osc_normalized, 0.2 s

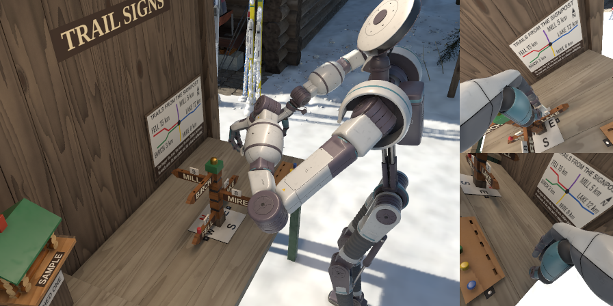R 530 -280 153, 0 0 -100, 87 50 0, 24, tips 21 36 153, 30 80 155, 6 81 155. L 531 163 352, 1 0 -100, -100 -1 -1, 0, tips 21 -46 153, 28 -66 155, 5 -67 154. Base. Camera -112 1559 1347, 38 -74 -56, -90 -43 -3

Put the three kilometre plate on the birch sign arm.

[0.000, 0.000, 0.000, 0.000, 0.000, 0.000, 0.59, 0.000, 0.000, 0.000, 0.000, 0.000, 0.000, 0.000, 0.000, 0.000, 0.060, 0.232, 0.186, 0.000, 0.000, 0.000, 1.00, 0.000, 0.000, 0.000, 0.000, 0.000, 0.000, 0.000, 0.000, 0.000, 0.000, 0.000, 0.000]
